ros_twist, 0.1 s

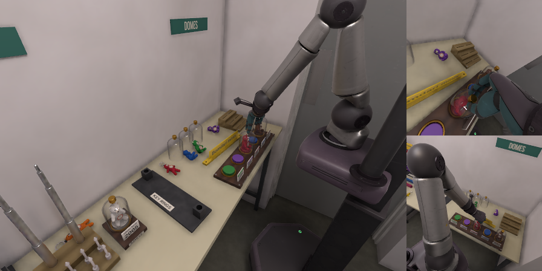R 425 56 997, 9 8 -99, 57 -82 -1, 15, tips 15 29 125, 24 59 126, 7 60 126, -10 41 61, -21 40 55. Base. Camera -43 797 1499, 62 -57 -54, -68 -73 0

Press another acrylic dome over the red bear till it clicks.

twist: {linear: {x: -0.008, y: 0.002, z: -0.055}, angular: {x: 0.00, y: 0.00, z: 0.00}}
gripper: {position: 0.001}
thumb: {thumb_x: 0.000, thumb_y: 0.000, thumb_z: 0.000}
index: {index_x: 0.000, index_y: 0.000, index_z: 0.000}
middle: {middle_x: 0.000, middle_y: 0.000, middle_z: 0.000}
ring: {ring_x: 0.000, ring_y: 0.000, ring_z: 0.000}
little: {little_x: 0.000, little_y: 0.000, little_z: 0.000}
cmd_vel: {linear: {x: 0.000, y: 0.000}, angular: {z: 0.00}}
